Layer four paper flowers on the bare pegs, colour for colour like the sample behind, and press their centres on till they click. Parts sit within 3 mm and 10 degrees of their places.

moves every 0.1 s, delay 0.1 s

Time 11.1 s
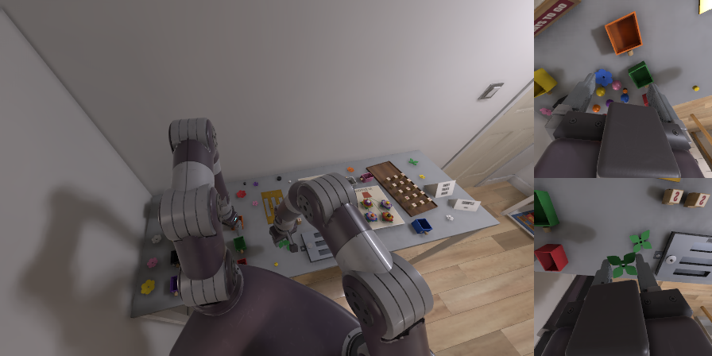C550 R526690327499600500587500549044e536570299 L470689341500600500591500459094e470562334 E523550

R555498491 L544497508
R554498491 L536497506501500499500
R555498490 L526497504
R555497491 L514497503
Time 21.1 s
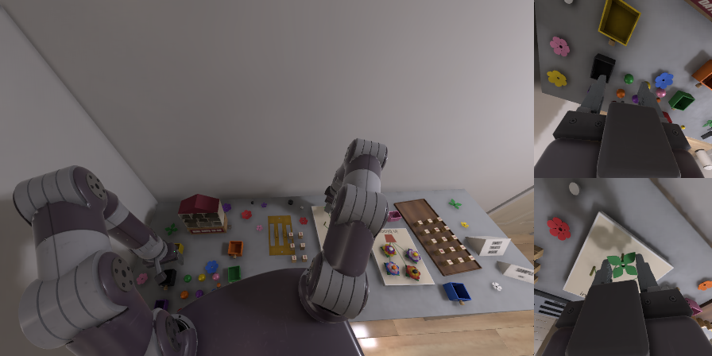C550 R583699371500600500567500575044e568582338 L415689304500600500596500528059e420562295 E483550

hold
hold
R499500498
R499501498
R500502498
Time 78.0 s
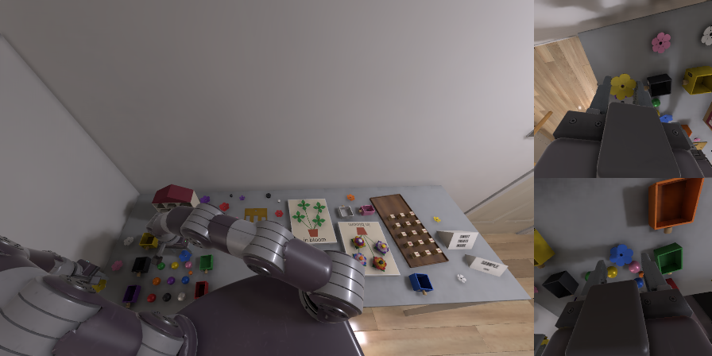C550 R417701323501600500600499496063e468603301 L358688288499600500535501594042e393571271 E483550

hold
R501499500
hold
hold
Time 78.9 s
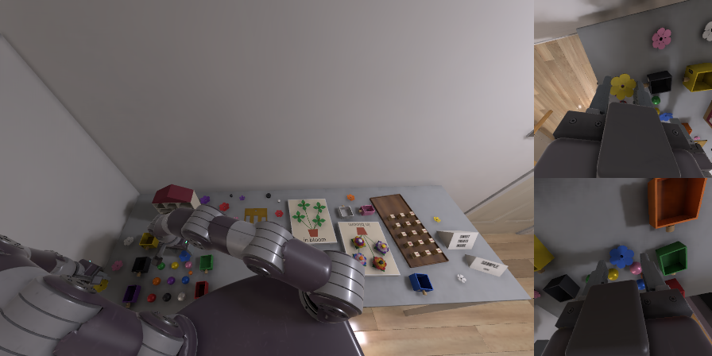C550 R416702323500600500599500485060e468604301 L359688288500600500535500594042e394572271 E483550

R500503497501514500500
R500505497500514500500
R500514498
R501522499500502501500
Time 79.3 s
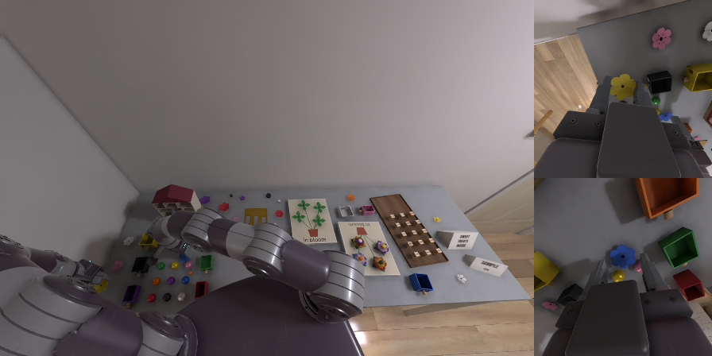C550 R416705322500600500594500465060e468608300 L359688288500600500535500594042e394572271 E483550

R502518500
R502509500
R501502499500500500500
hold
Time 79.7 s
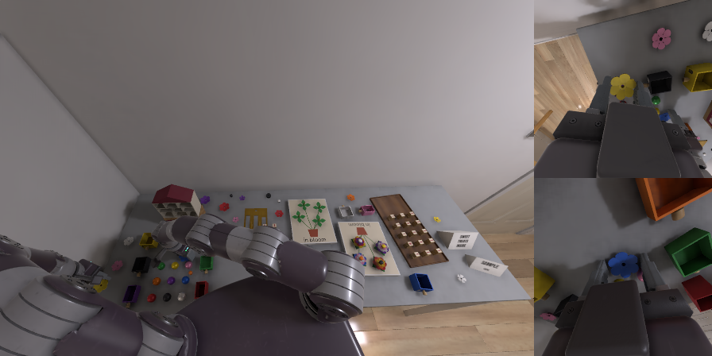C550 R416712322500600500593500464060e468614300 L359688288500600500535500594042e394572271 E483550

hold
hold
R501499500500500500486
hold
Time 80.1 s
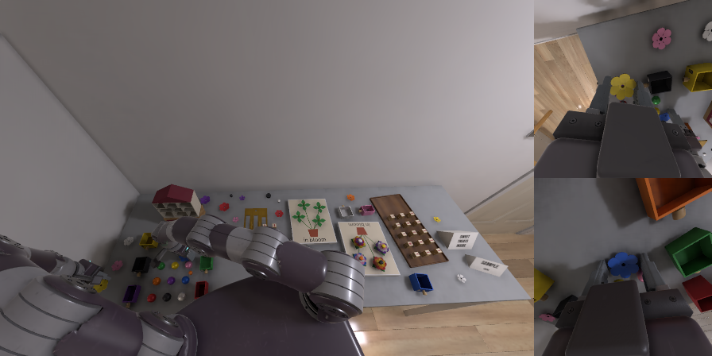C550 R416712322500600500593500464049e468614300 L359688288500600500535500594042e394572271 E483550

R502499499
R502499499500500500495
hold
hold
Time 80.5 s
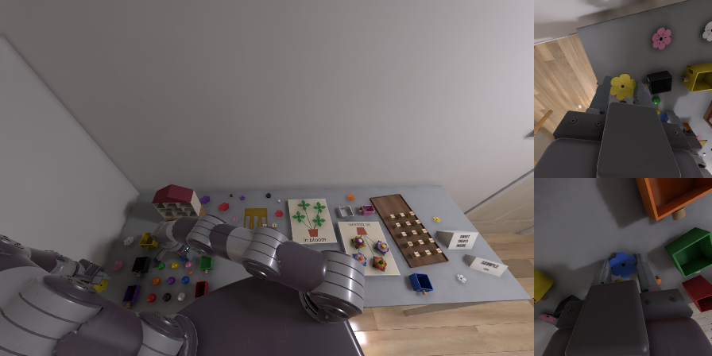C550 R416712322500600500593500464045e468614300 L359688288500600500535500594042e394572271 E483550

hold
hold
R502487499
R503473499 L504499500
R507460501 L513499505500503500500
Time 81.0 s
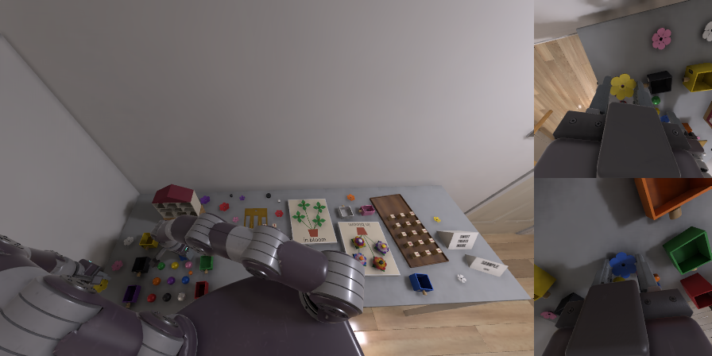C550 R416706322500600500593500464044e468608300 L359688288500600500535500594042e394571271 E483550

R515455502 L525498510500506500500
R530462505500500500500 L538498516500509500500
R543474508 L547499520501511500500
R551486509 L551499522501512500500
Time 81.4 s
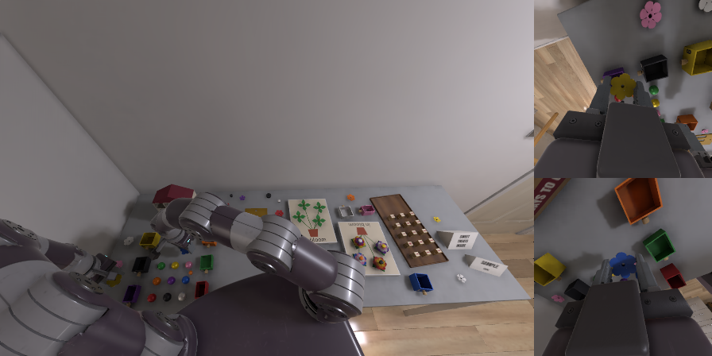C550 R427691324499600500593501464044e474586302 L374688294500600500547500588042e401568276 E483550

R553494510 L551499522500513500500
R553497510 L551499521500513500500
R553498510 L550499521501512499500
R554499509 L551500521501512499500
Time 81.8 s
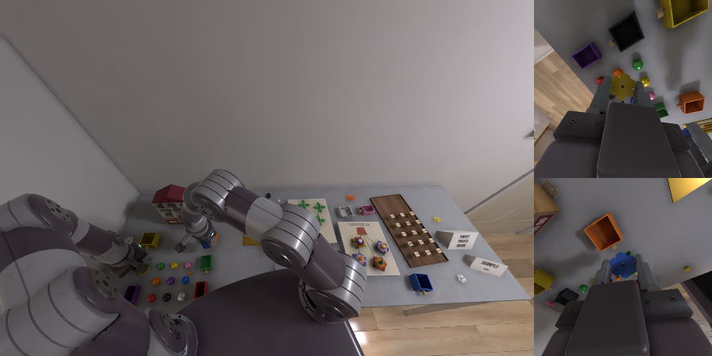C550 R449690328499600500593501464044e483575307 L395688303499600500562501578042e413565284 E483550

R554499509 L552500522500513499500
R554498510 L552499522500513499500
R554498510 L551499522501512499500
R553498509 L551499522501512499500
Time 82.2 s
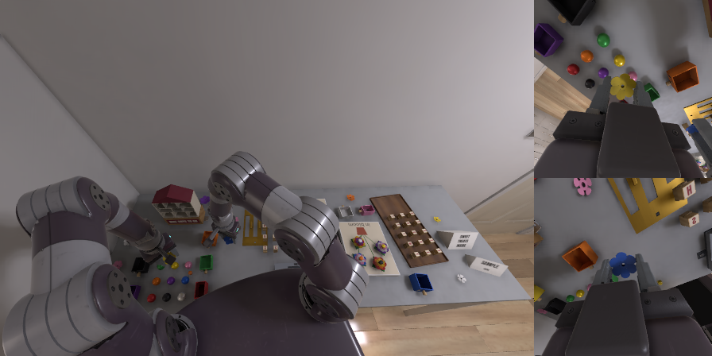C550 R472689332499600500594501465044e493568313 L417688312499600500576501565042e427564292 E483550

R553499509 L551499522500512499500
R554499510 L552499522500513499500
R554498510 L552499523501513499500
R553498509 L552499523501512499500
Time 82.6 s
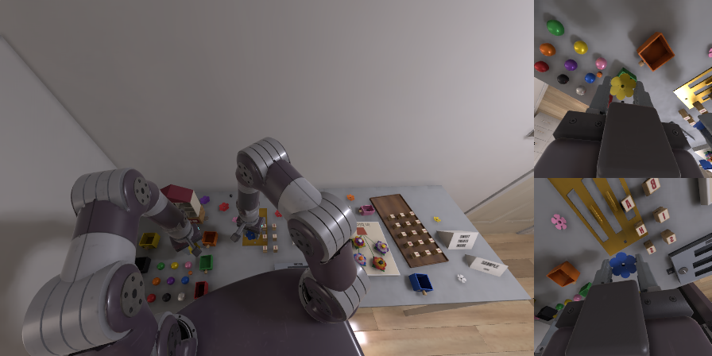C550 R495689336499600500593501464044e506565319 L439688321499600500587501549042e442564298 E483550

R553499509 L551499522500512499500
R553499509 L551499522500512499500
R553499510 L551499522501513499500
R552499509 L551500521501513499500
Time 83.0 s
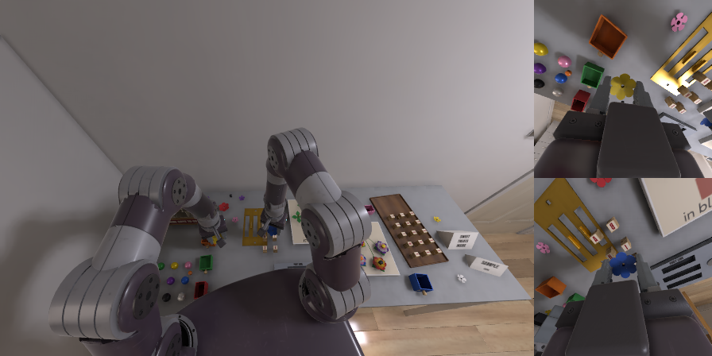C550 R517689340500600500594500465044e522563325 L461688330499600500595501532042e457567301 E483550

R552498509500501500500 L551500522500512499500
R553498510 L551499523500512499500
R552499509 L550499522500512499500
R549499508 L547499520501512499500
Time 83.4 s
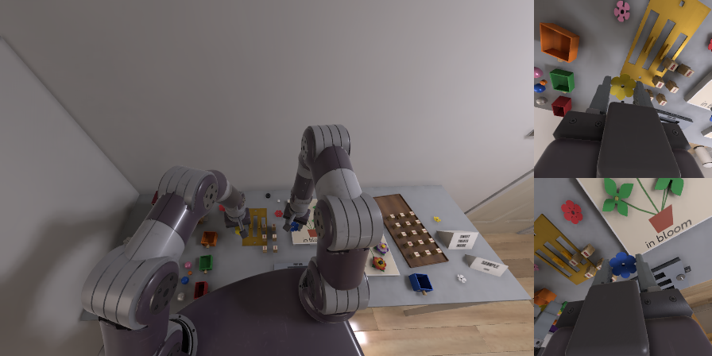C550 R539688344499600500593501464044e540563328 L482688340499600499599501514042e470572304 E483550

R544499508 L542499518501511499500
R536499506 L534499514500509499500
R526499504 L525499511500506499500
R514498502 L513499506
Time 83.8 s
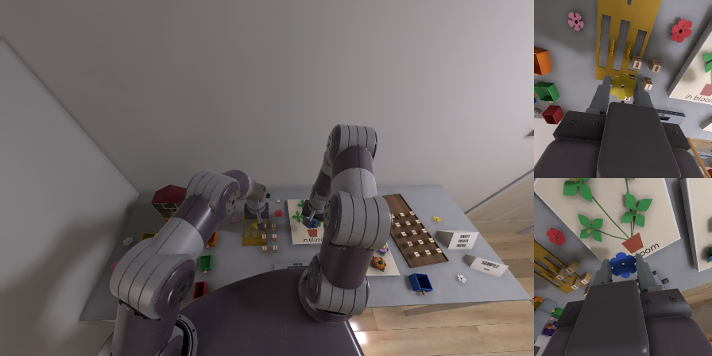C550 R555688346499600500593501464044e551564328 L497688346499600499600501501042e478577305 E483550

L503499501501501499500
R500499499 L499499499
L499499499500500499500
hold
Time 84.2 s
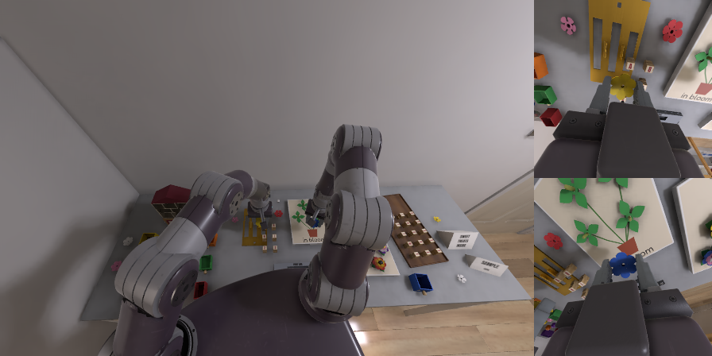C550 R557688347500600500593500464044e552564328 L499688346500600500600500500042e478577306 E483550

hold
hold
hold
R498499498 L498499498
L497499498
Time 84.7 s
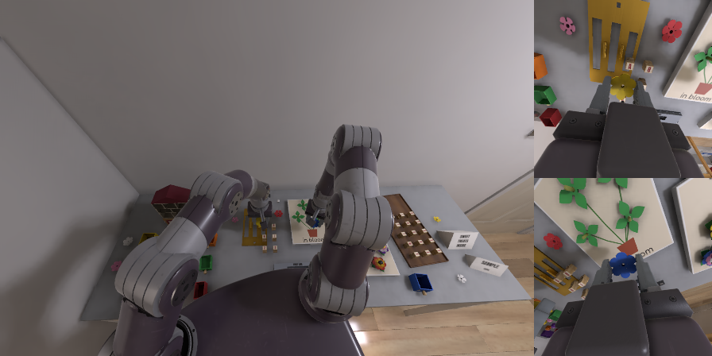C550 R556688347500600500593500464044e552564328 L499688346500600500600500500042e478577306 E483550

hold
R499499499
hold
hold
B501499497
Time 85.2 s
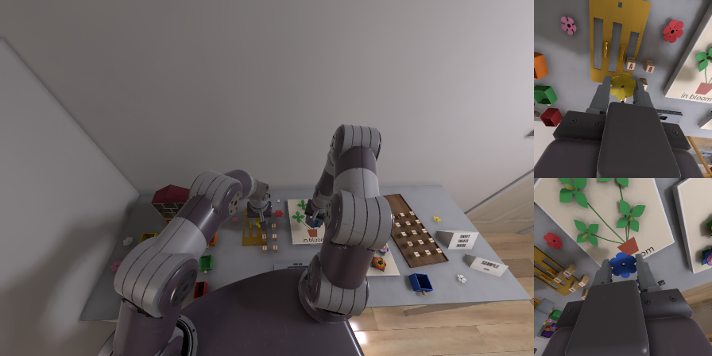C550 R556688347500600500593500464044e552564328 L498688346500600500600500500042e478577306 E483550

B504497488
B508494474
B512490460
B516486448
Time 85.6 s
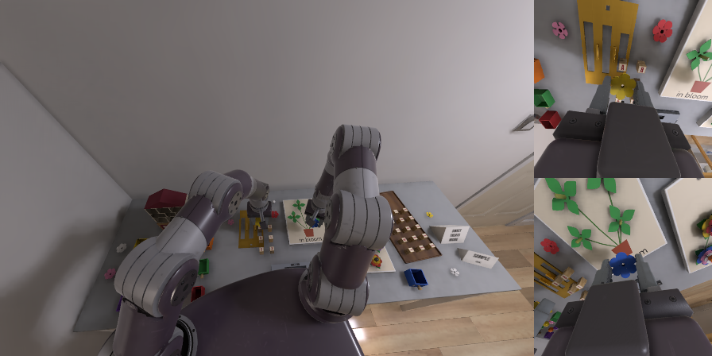C550 R557688347500600500593500464044e552564329 L499688347500600500600500500042e479577306 E483550

B519483438
B520482432
B521481428
B522481428
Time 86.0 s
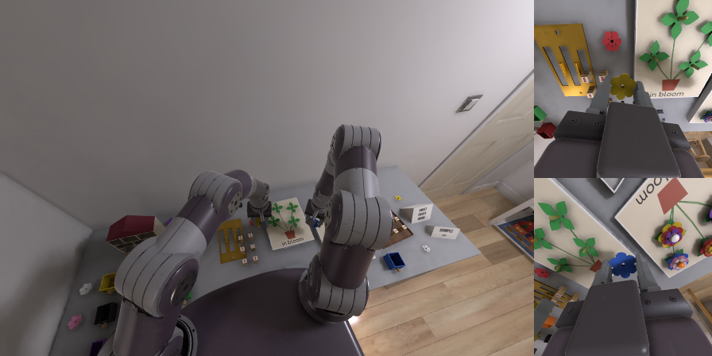C550 R556688347500600500593500464044e552564327 L498688346500600500600500500042e478577305 E483550

R499498498 B521482431
B518484437
B516486446
B513489458
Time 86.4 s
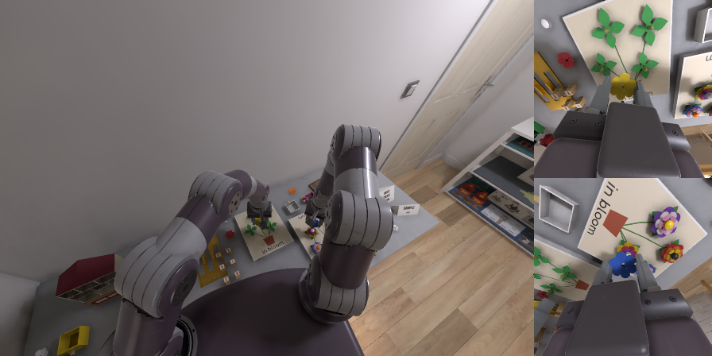C550 R556688346500600500593500464044e551564327 L498688346500600500600500500042e478577305 E483550

B509493472
B504497486
hold
hold
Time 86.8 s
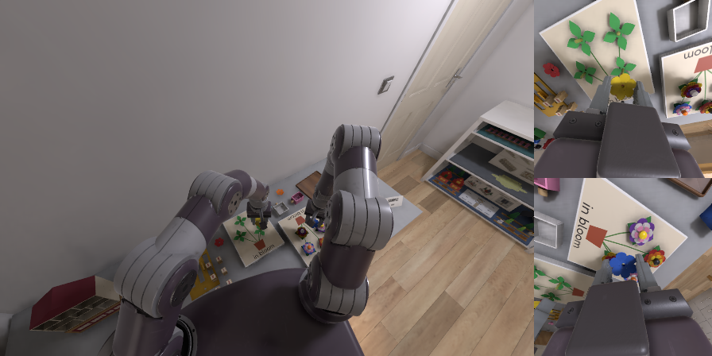C550 R556688346500600500593500464044e551564327 L498688346500600500600500500042e478577305 E483550

hold
hold
L502509513
L502516524500499500500
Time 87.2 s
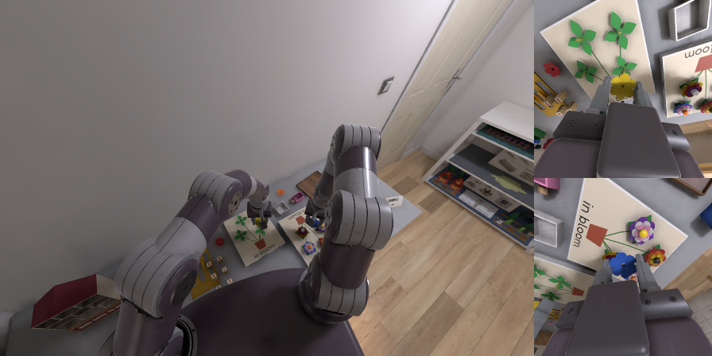C550 R556688347500600500593500464044e551564328 L498689349500600500600500500042e478580307 E483550

L501512517
hold
hold
hold
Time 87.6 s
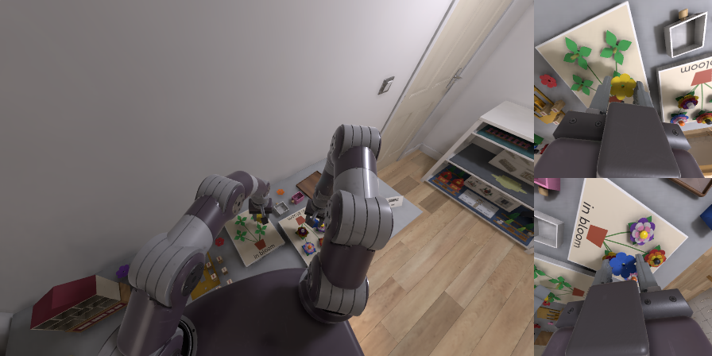C550 R556688346500600500593500464044e552564327 L499693353500600500600500501042e478584309 E483550

hold
L499500500
hold
hold
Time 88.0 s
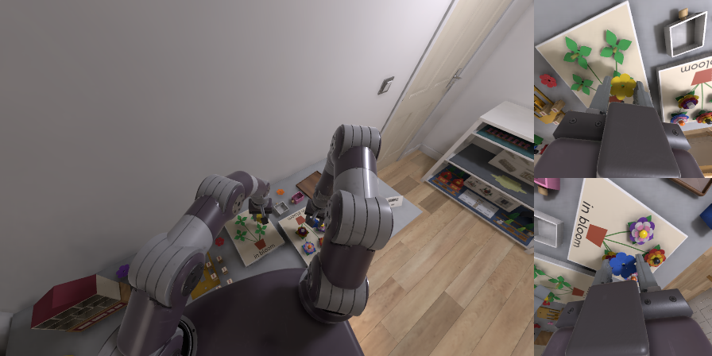C550 R556688347500600500593500464044e551564328 L499693353500600500600500501042e478585309 E483550

hold
hold
hold
L499504490
L499510482
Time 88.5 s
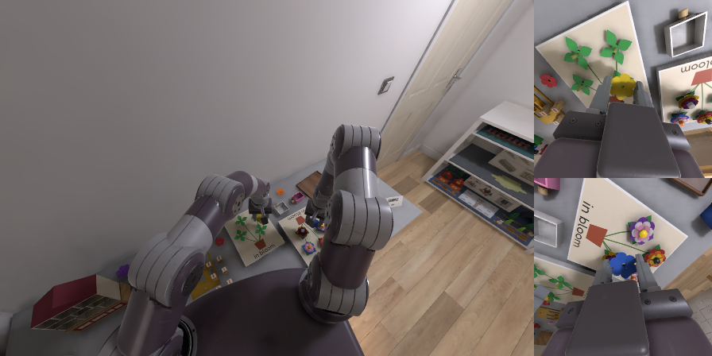C550 R556688347500600500593500464044e551564328 L499694352500600500600500501042e478584309 E483550

L499511483
L499509488
L499508493
R499499499 L499505498
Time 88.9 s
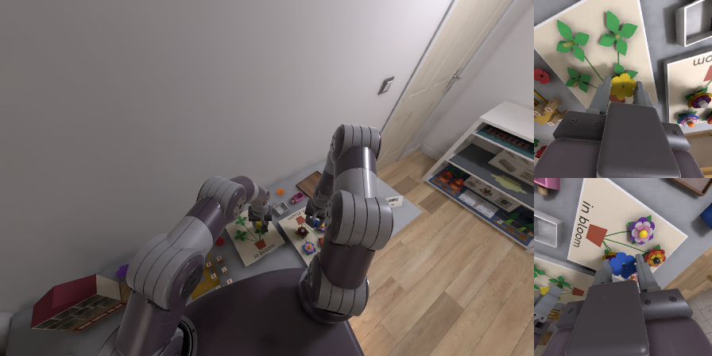C550 R556688347500600500593500464044e551564328 L498698347500600500600500501042e479585308 E483550

hold
L500500499
hold
hold
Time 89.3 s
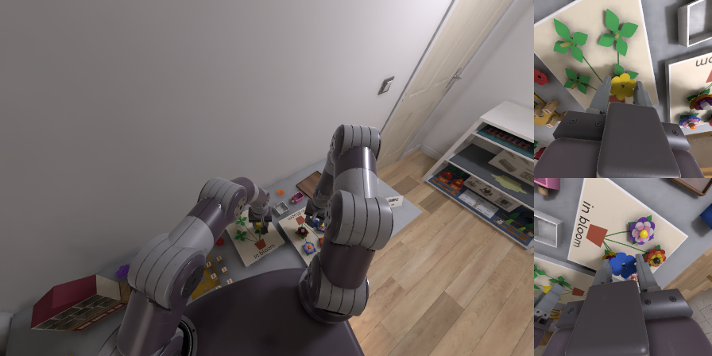C550 R556688347500600500593500464044e551564328 L499699347500600500600500501042e480586308 E483550

L499500499
L498501499
L499502499
L499503498
L500504498
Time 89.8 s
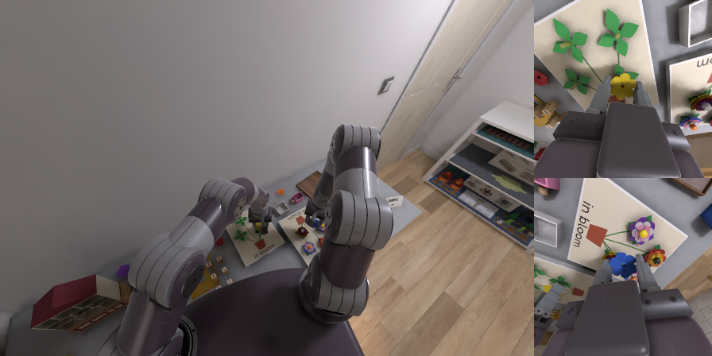C550 R556688347500600500593500464044e551564328 L498700347500600500600500501042e480587309 E483550

L499505499
L499508499
L500510499
L500509499
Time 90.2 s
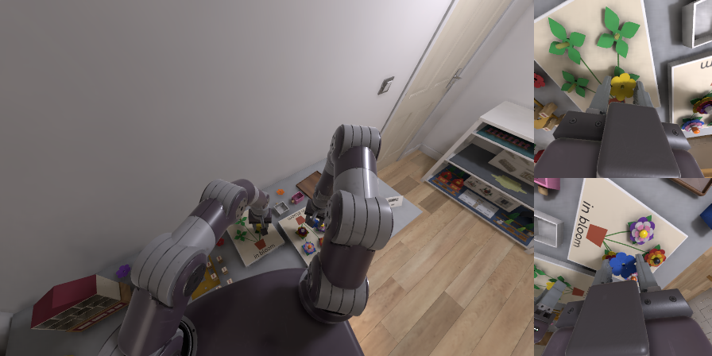C550 R556688347500600500593500464044e551564328 L498703346500600500600500501042e480590309 E483550

L499505499
L499502499
hold
hold
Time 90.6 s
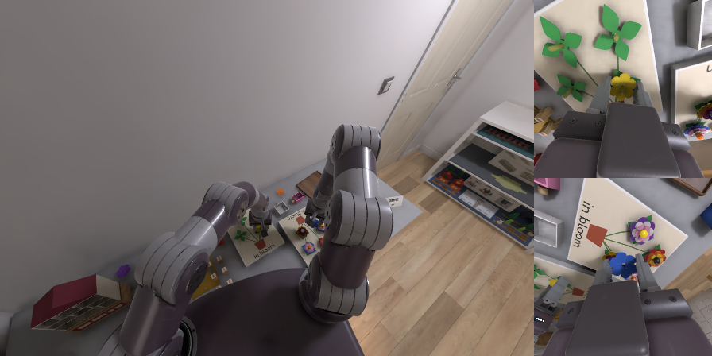C550 R556688347500600500593500464044e551564328 L498706346500600500600500501042e480592310 E483550

hold
L500499499500500500516
hold
hold
hold
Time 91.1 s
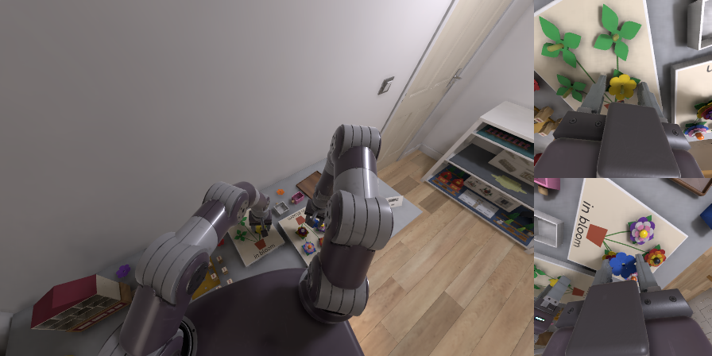C550 R556688347500600500593500464044e551564328 L499706346500600500600500501058e480592310 E483550

L499492499
L499480499
R493499501500499500500 L493469496
R482499505500497500500 L482463493
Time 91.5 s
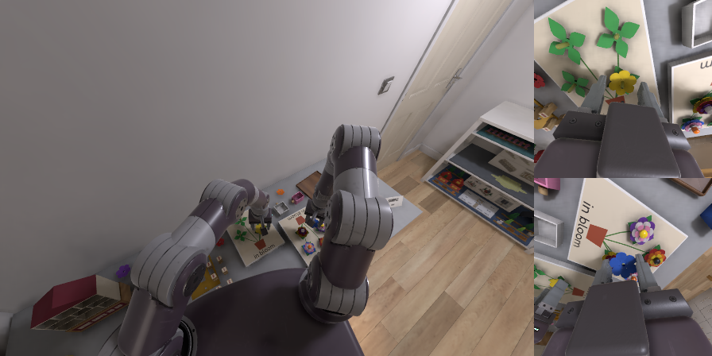C550 R555688347500600500593500464044e550564328 L497698346500600500600500501058e479585308 E483550

R468500511500495500500 L468469489
R457501515500493500500 L455484484
R450501518500492500500 L448495482
R448501519501491500500 L447498481
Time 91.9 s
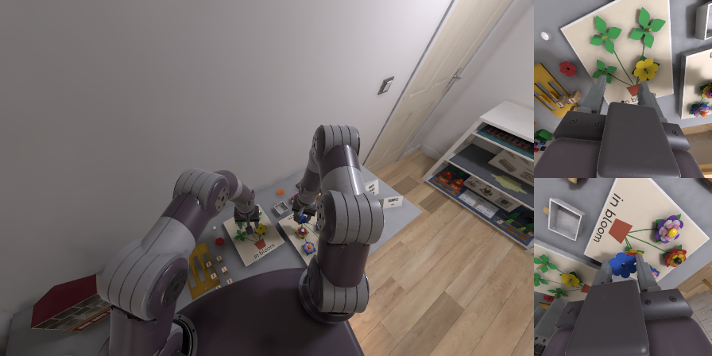C550 R538689354501600499596499473044e538566331 L480690341501600500600499501058e468573305 E483550

R449501519501491501500 L447498481
R449501518500492501500 L447498480
R449501518500492501500 L447499480
R448501519501491501500 L446499481
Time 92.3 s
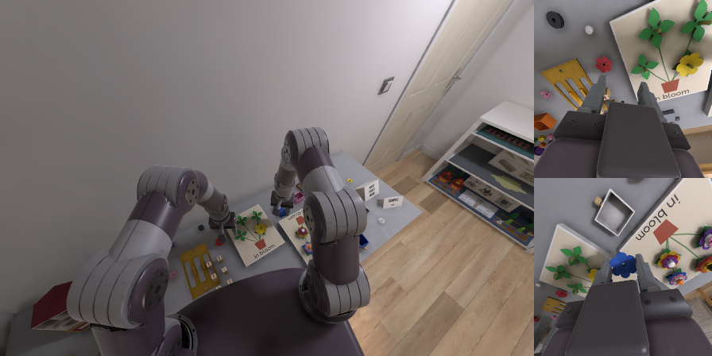C550 R516690363501600499599499486044e523570333 L458689334501600500600499501058e454569303 E483550

R450501518501491501500 L446498481
R453501517500492501500 L447498481
R461502515500493501500 L447499481
R472503511501495501500 L447499481
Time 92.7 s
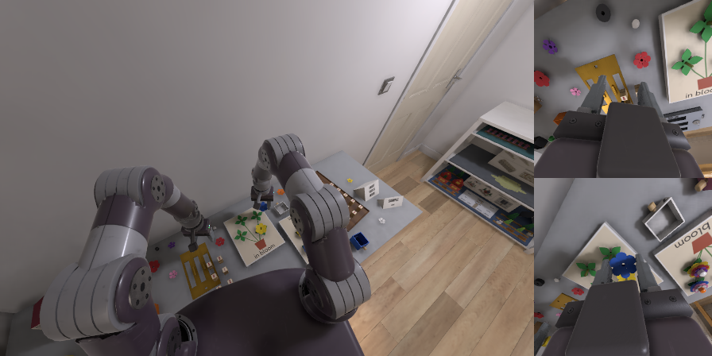C550 R497691371501600499600499498044e512576334 L435689327501600500600499501058e439566300 E483550

R483503506501497501500 L447498481
R493501502 L447498481
L449498482
L452498483
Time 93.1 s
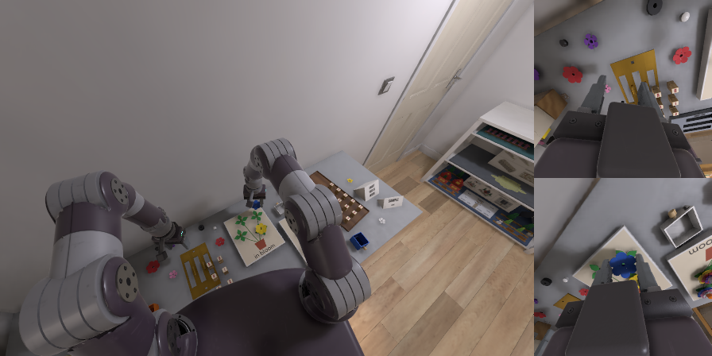C550 R493691373500600500600500500044e510579334 L412688320501600500600499501058e424566295 E483550

L459498485
L469499488
L481499492
L491499496
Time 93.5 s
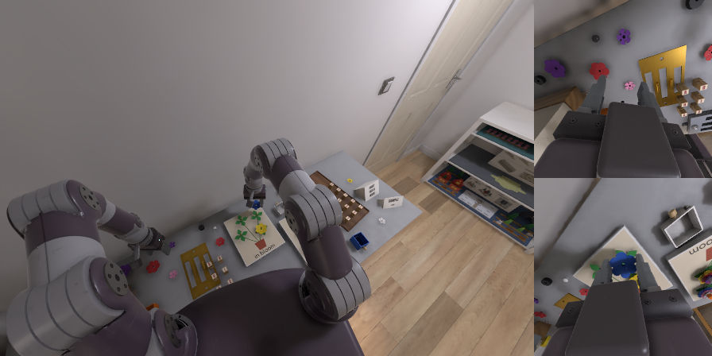C550 R493691373500600500600500500044e510579334 L399688315501600500600499501058e415567291 E483550

hold
hold
hold
hold
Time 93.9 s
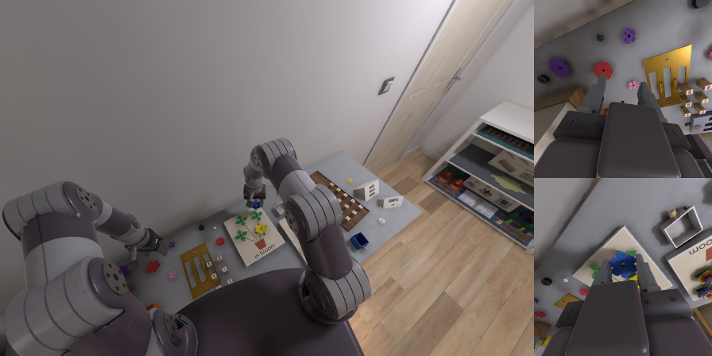C550 R493691373500600500600500500044e510579334 L398688315500600500600500501058e415567290 E483550

hold
R502500500 L503499500
hold
hold
R501499499
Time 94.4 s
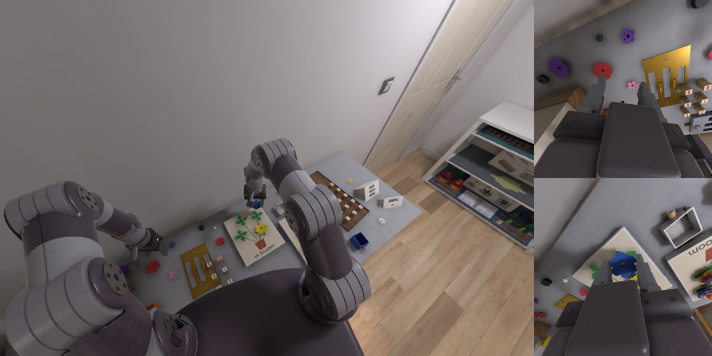C550 R493692373500600500600500500044e510579335 L398688315500600500600500501058e415567291 E483550

hold
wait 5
R502504491
R503509484
R502510485
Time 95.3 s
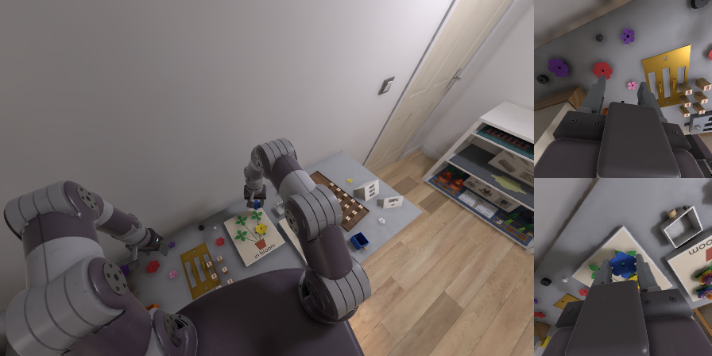C550 R493693370500600500600500500044e510579334 L398688315500600500600500501058e415567291 E483550

R502509490
R501507495
R501505498
R501502499
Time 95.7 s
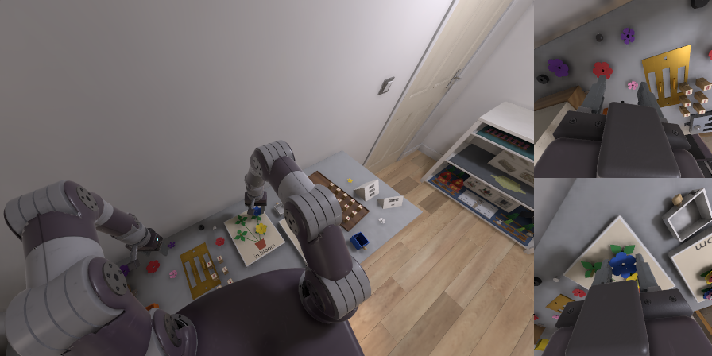C550 R493697367500600500600500500044e509581334 L398688315500600500600500501058e415567291 E483550

hold
hold
hold
R500501500
R500502500
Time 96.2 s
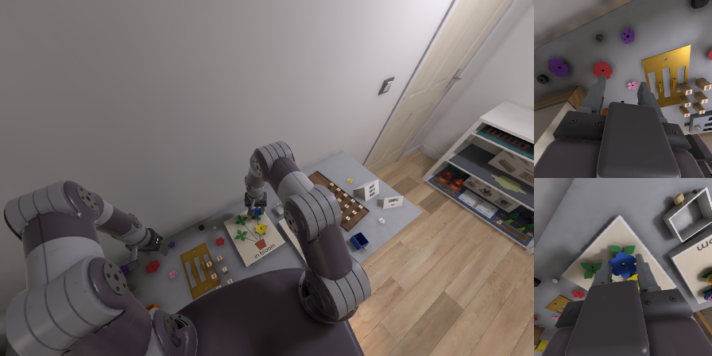C550 R494698367500600500600500500044e509581334 L398688315500600500600500501058e415567291 E483550

R501503499
R501503499
R501504499
R501505499
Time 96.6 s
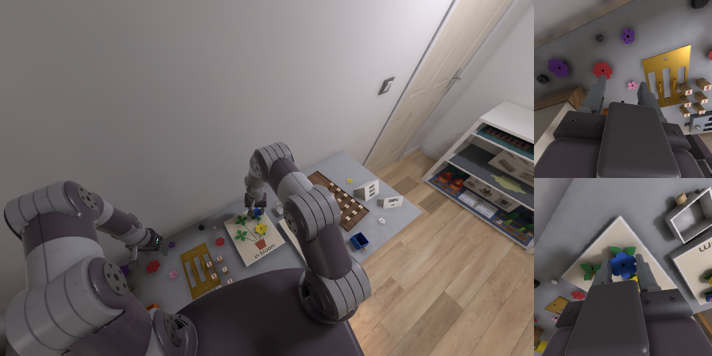C550 R493699367500600500600500500044e509583335 L398688315500600500600500501058e415567291 E483550

R501508499
R501510499
R501509499
R501506500
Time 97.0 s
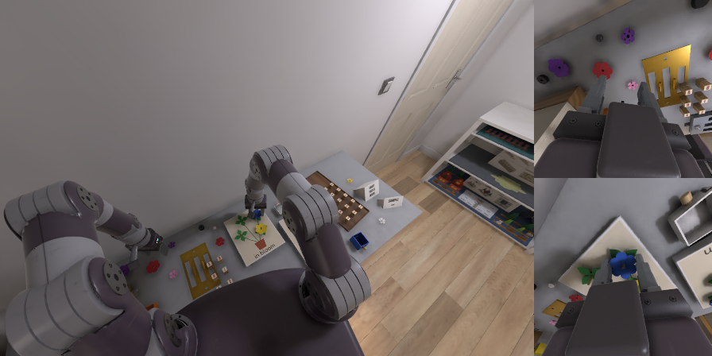C550 R493703367500600500600500500044e508586335 L398688315500600500600500501058e415567291 E483550

hold
hold
hold
R501499499500500500514 L501499499500500501505
